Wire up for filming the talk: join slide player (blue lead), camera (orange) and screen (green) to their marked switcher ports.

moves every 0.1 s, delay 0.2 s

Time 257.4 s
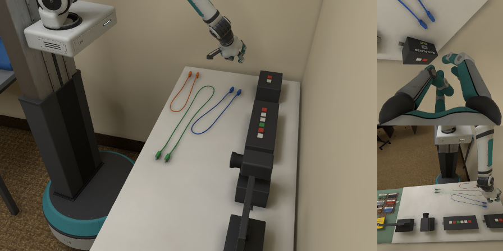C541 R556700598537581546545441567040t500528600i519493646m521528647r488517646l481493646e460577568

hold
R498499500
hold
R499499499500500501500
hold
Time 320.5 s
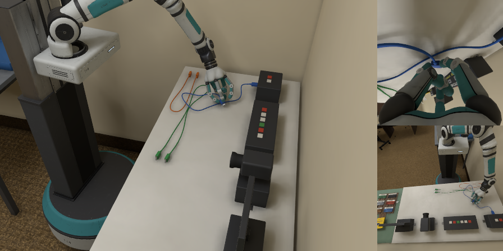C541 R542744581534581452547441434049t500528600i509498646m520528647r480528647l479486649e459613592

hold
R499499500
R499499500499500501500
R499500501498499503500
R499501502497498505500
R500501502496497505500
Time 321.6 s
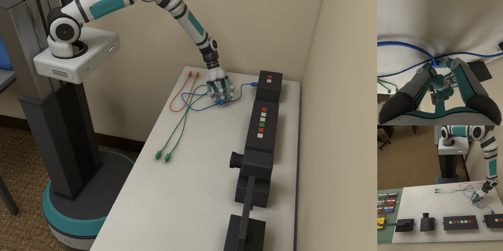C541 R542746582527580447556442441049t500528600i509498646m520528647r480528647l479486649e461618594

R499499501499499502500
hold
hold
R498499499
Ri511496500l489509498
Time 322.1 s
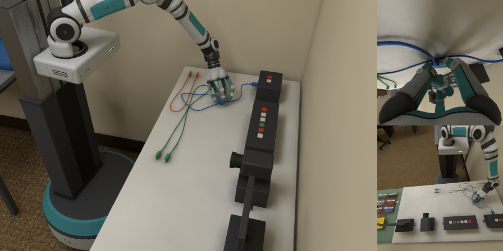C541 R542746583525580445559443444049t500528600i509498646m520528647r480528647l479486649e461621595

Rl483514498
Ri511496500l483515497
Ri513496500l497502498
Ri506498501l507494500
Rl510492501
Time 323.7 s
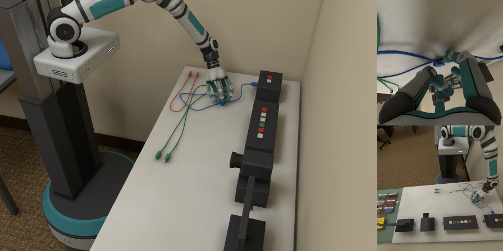C541 R541746584525582449554444437049t500528600i523493646m520528647r480528647l474492647e461618594

R496501501506504497500
R497502500505503497500
R498500500502502498500
R498499500
hold
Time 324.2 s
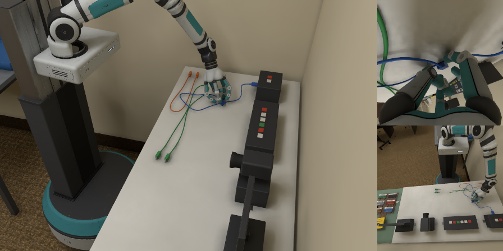C541 R539748585527586456545449427049t500528600i523493646m520528647r480528647l474492647e460615592

hold
Ri489503500l510503500
Rl512503500
Ri489504500l512503500
Ri489504499l512504499
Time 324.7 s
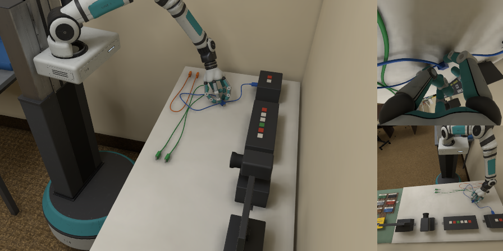C541 R539748585527586456545448427049t500528600i522493647m520528647r480528647l476493647e460615593

Rl510503498
hold
Ri494501497l508502497
Ri491501495l511503495
Ri488502493l515503492
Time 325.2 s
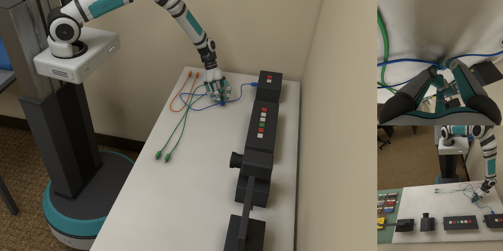C541 R539748585527586456545448427049t500528600i509498647m520528647r480528647l490497647e460615593

Ri486502491l517503490
Ri484501489l519503487
Ri482500488
R499497499
R499489498
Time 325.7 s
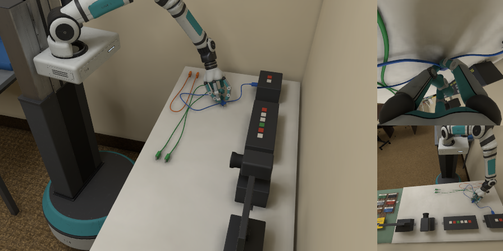C541 R539748585527586456545448427049t500528600i509499647m520528647r480528647l492498647e460615593

R500480496499497499500
R503476485498488499500
R507478473496479498500
R508486468495476497500
R508494469496476497500
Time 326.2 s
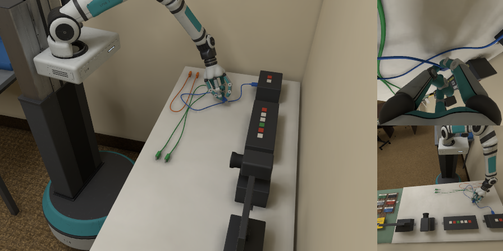C541 R540741582531585457550447432049t500528600i509499646m520528647r480528647l492498646e458609590

R507498472497478497500
R505499476497482497500
R504500478497484497500
R506501479497484497500
R509503479498484497500
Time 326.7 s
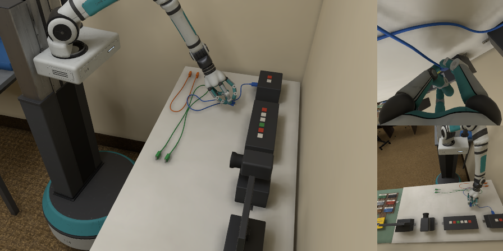C541 R545738567551580468570440461049t500528600i509499646m520528647r480528647l492498646e457602578

R513505479499485497500
R516506483499490498500
R517506490
R516504495
R513502496
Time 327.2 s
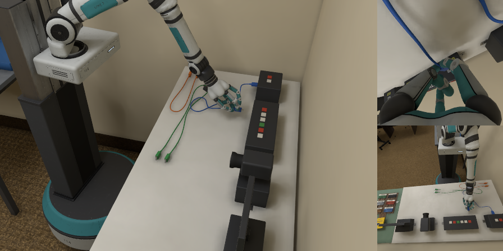C541 R551740556561577480575436482049t500528600i509499646m520528647r480528647l492498646e459605568

R508500497
hold
R499499499500499499500
hold
hold
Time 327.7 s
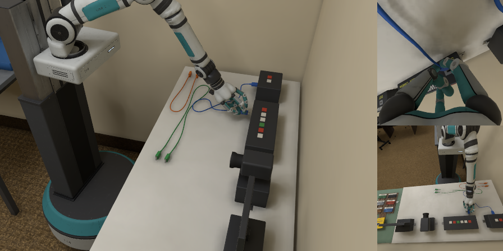C541 R558742555561576480574436482049t500528600i509499646m520528647r480528647l492498646e462610567

R500495498501499500500
R501492497502498500500
R501494497501498500500
R501498498
R502499499
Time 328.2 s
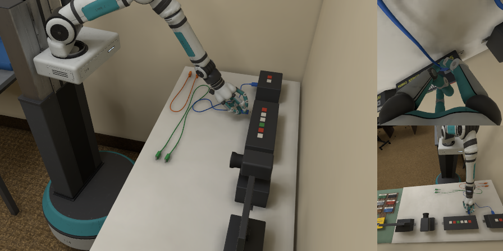C541 R558741554562576483574435483049t500528600i509499646m520528647r480528647l492498646e461608566

R502499499
R502499498
R503499498
R503498498
R503497498
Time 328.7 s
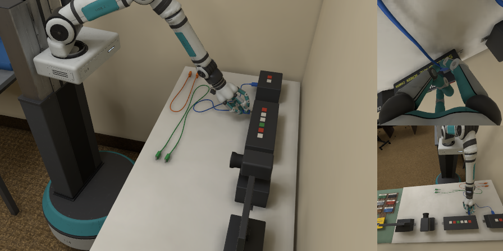C541 R560740554562577483575436484049t500528600i509499646m520528647r480528647l492498646e461609565

hold
R502498499
Ri494503498l503504498
Ri491505496l505506496
Ri487506494l507508494
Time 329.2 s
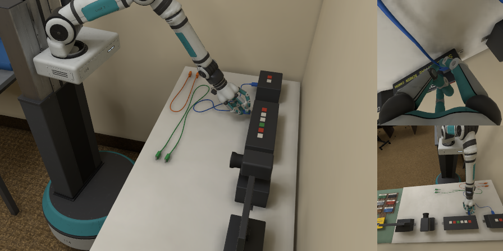C541 R561740553562577483575436484049t500528600i509496647m520528647r480528647l492496647e462610565

R501498498499501494500i485508491l510509492
R502497498499502489500i483508489l514510490
R504497499499501489500i483508487l518509488
R506496498498500490500
R508495498498500488500i498500497l508499497
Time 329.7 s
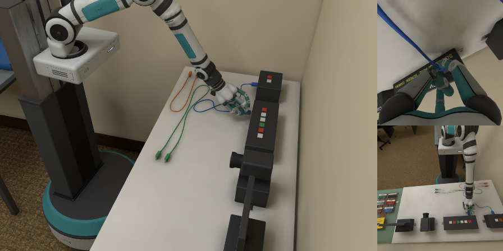C541 R560741553567572482570431483049t500528600i507498647m520528647r480528647l490499647e462610565

R510494497498500486500i497500496l512499495
R511494497497500487500i495503494l514502493
R511493497497500489500i491511492l515510491
R512492498498500491500i485519489l515518489
R513493498499500493500i484519489l514523487
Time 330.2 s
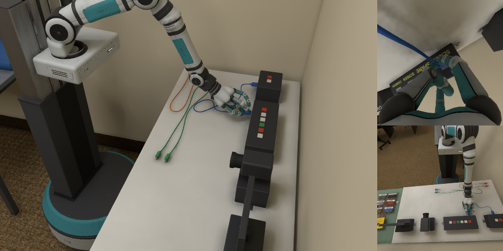C541 R562740553579558480557419486049t500528600i511490647m520528647r480528647l493490647e464614566

R515491497
Rl501507498
R512493497l501508497
R507495499l502512496
R501498500l504516494
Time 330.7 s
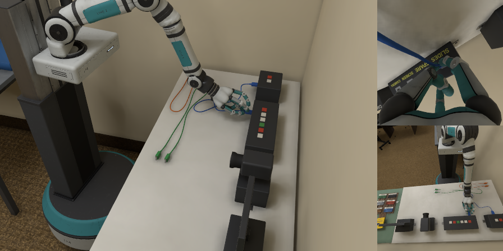C541 R562740553582554479552416487049t500528600i510495646m520528647r480528647l493494646e464616566

R498498500l507517493
R499496499i487511490l510515492
hold
hold
hold
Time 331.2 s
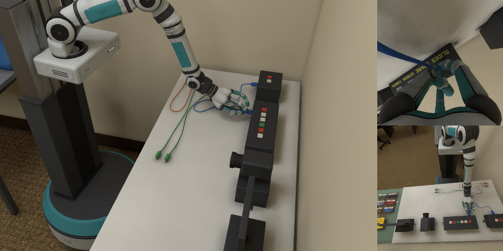C541 R561741553583552479550415487049t500528600i509505645m520528647r480528647l491503645e464616567

Ri511496501r508489500l489496501
hold
Ri511496501r507490500l489496501
Ri510494500l489494500
Ri503494501l496495501
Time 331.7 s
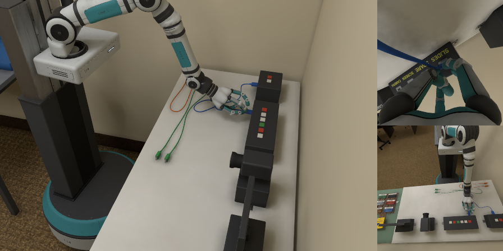C541 R561740553583551478549414487043t500528600i515503645m520528647r484521647l486502645e464616567

Ri500495501l499495501
Ri498496501l502497501
hold
hold
R492493501
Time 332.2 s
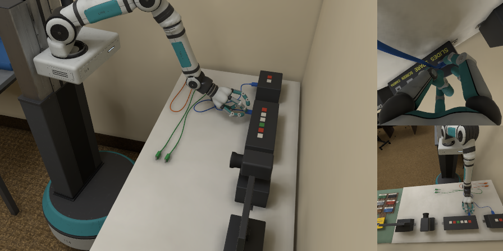C541 R561740553583551478549414487040t500528600i521495646m520528647r488516647l479495647e464616567

R483486503500501500500
R475480505500506501500
R469479504501512502500
R469482503502518504500
R471487500502523505500
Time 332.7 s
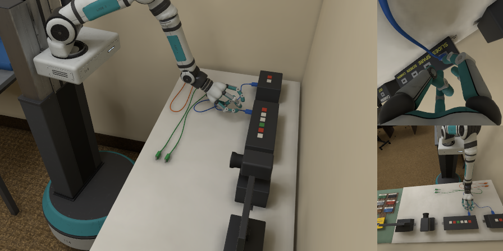C541 R553734555581552474549414484039t500528600i520494646m520528647r488516647l480494646e462610569

R472491500503526505500
R471494500504527505500
R471495499504527505500
R470496499505528505500
R469497499506529504500
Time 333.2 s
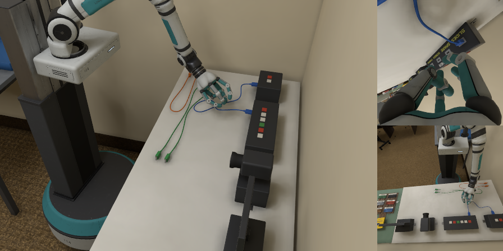C541 R537729554559560446544420459039t500528600i520494646m520528647r488516647l480494646e456600579

R468498499506529504500
R468499498506529504500
R468500497506530503500
R469501497507530502500
R469502497507529501500
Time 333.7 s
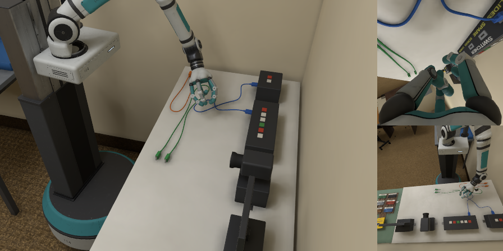C541 R519729553521570432520428433039t500528600i520494646m520528647r488516647l480494646e453598584

R469504496507529500500
R469506496507528499500
R473508497506525499500
R477508497505521499500
R483509498503515499500
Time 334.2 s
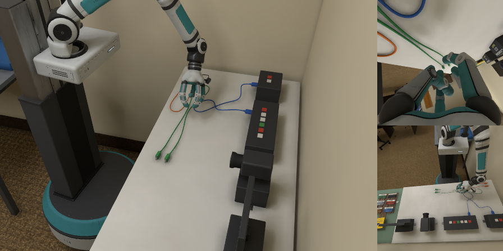C541 R502731552486579440481438424039t500528600i520494646m520528647r488516647l480494646e454598580

R491511498502507500500
R497510499501502500500
hold
R499500500
hold
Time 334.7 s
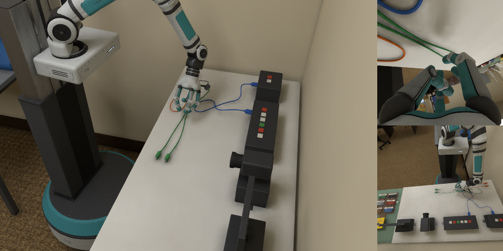C541 R496737551476581447466441426039t500528600i520494646m520528647r488516647l480494646e456600577

hold
R499499499 B500497500
B502488500
B503474500
B505461500
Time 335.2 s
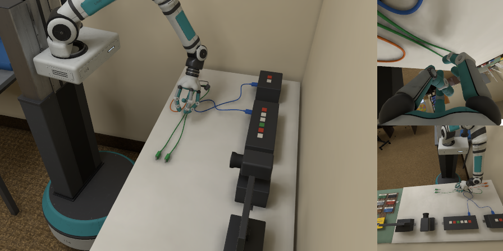C541 R496737551476581446467441426039t500528600i520494646m520528647r488516647l480494646e456601577

B506451500
B507444500
B507440500
B507439500
B507442500
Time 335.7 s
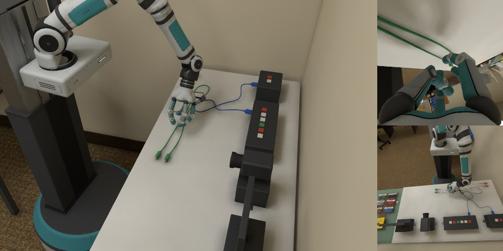C541 R489737526476581447467442426039t500528600i520494646m520528647r488516647l480494646e450600555

B507448500
B506456500
B504467500
B502480500
hold
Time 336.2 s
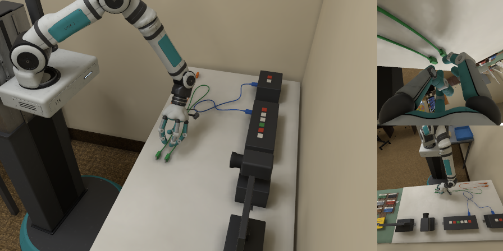C541 R482737498476581447467442426039t500528600i520494646m520528647r488516647l480494646e442601527

hold
hold
hold
hold
hold
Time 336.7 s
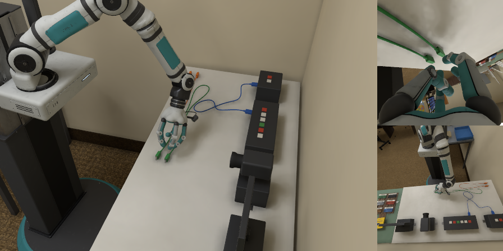C541 R481737497476581446467441426039t500528600i520494646m520528647r488516647l480494646e441601522

hold
hold
R500514499
R500528498500501500500
R499527498
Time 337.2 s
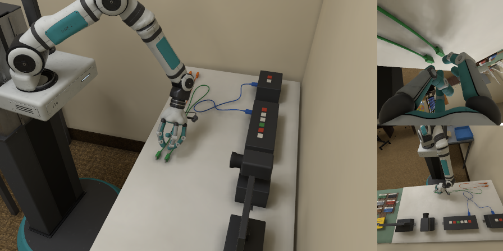C541 R481738496476581447466442426039t500528600i520494646m520528647r488516647l480494646e441600522

R500516499
R500507499
R501502499
R502500498
R503499498
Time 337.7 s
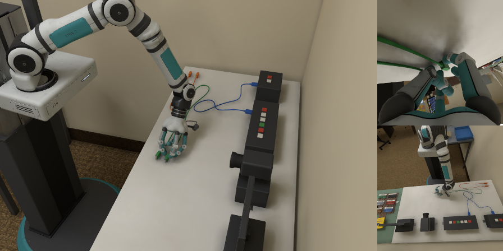C541 R482748495475581447466441427039t500528600i520494646m520528647r488516647l480494646e446609522

R502498498
Rl501499500
hold
hold
Ri488503500
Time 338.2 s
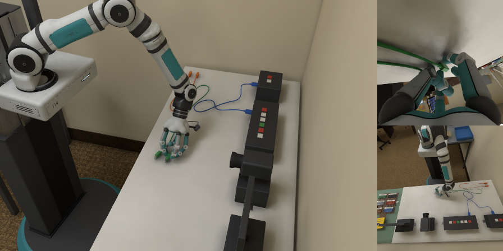C541 R483748495475581447466441426039t500528600i520494646m520528647r488516647l481494647e446610521

hold
Ri491502500
hold
hold
hold
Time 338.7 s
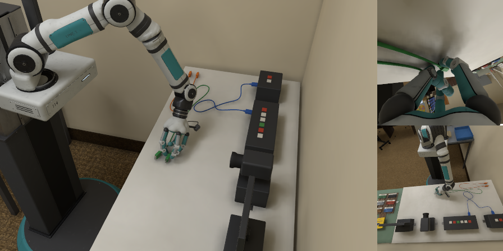C541 R483748495475581447466441426039t500528600i510496647m520528647r488516647l481494646e446610521

hold
hold
hold
R501499499500494500500
R503500498500489500500
R502500499500488500500
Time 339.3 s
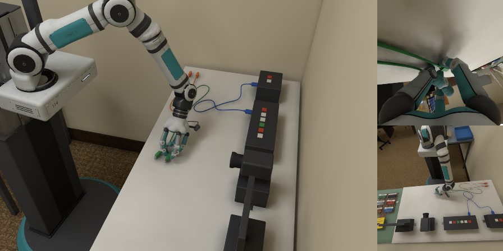C541 R483748495476581447467441426039t500528600i510496647m520528647r488516647l481494646e446610521

R501500499500490500500
Rl499500500
hold
Rl499500501
R499499499l498500501
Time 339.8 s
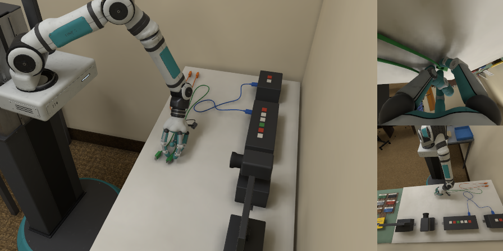C541 R485748494485581443479441422039t500528600i509496647m520528647r488516647l481494646e445608523

Rl498499502
Ri498501500l508502501
Rl512503499
hold
hold
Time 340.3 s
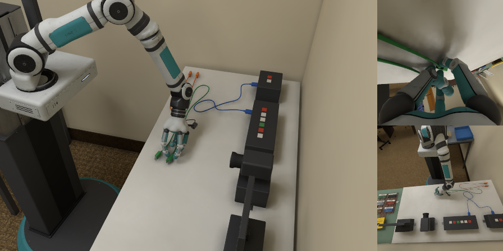C541 R485748494485581443479441422040t500528600i509497647m520528647r488516647l483496648e445608523

Ri498501499
Ri496501498
Ri495501497
Ri493501496
Ri493500495
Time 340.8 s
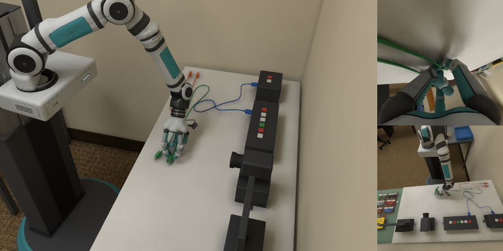C541 R485748494485581443479441422039t500528600i509498648m520528647r488516647l489497647e445608523

Ri492500495l504500499
hold
hold
R499493500
R500487500500499500500
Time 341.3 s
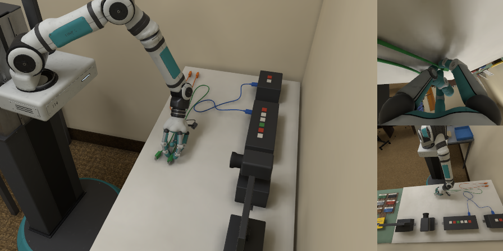C541 R485748494485581443479441422040t500528600i507498646m520528647r488516647l488497648e445608523

R502484502500497501500
R503484503501495502500
R504487504501495503500
R503491503500495502500
R501496501500497501500
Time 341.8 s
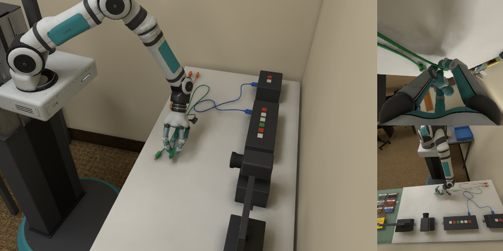C541 R487742495486581443484442420039t500528600i507498646m520528647r488516647l488496649e443604523

R500498500
hold
hold
Ri501500501l508502495
Ri502500502l512503493
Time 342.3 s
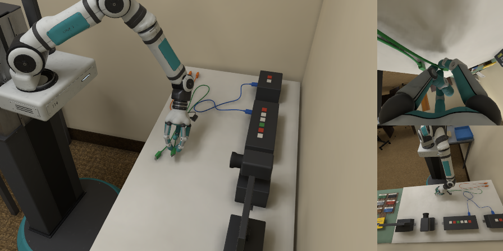C541 R488740496486581443488441420040t500528600i507498646m520528647r488516647l488496649e442603523

Ri502500503
Ri498499501l510503494
Ri493500498
Ri487500493l507502495
Rl506501496
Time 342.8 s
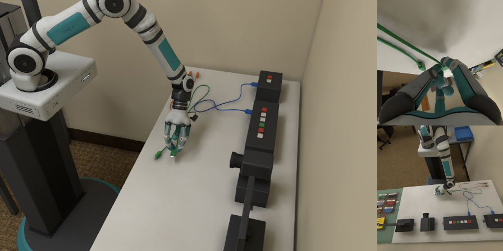C541 R488740496486581443488441420039t500528600i513497650m520528647r488516647l496499644e442603523

hold
hold
R504496503500495500500
R511493507500488500500
R519491511500482500500
R526489514500476500500
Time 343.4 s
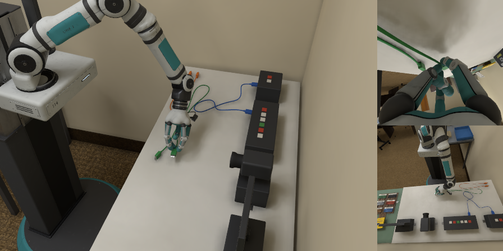C541 R489740496488581442491441420039t500528600i512497649m520528647r488516647l496499643e442603524

R530490516499473501500
R530492516499471501500
R531495517500471500500
R531497517500471499500
R531498516499471500500
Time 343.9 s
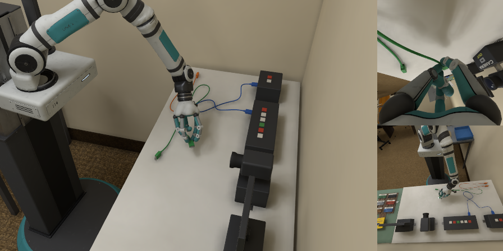C541 R504735504513580442527441424039t500528600i512497649m520528647r488516647l496500643e440600528

R531499516499471500500
R531500516500471500500
R531502515500471499500
R531504514500471499500
R531506514500472500500
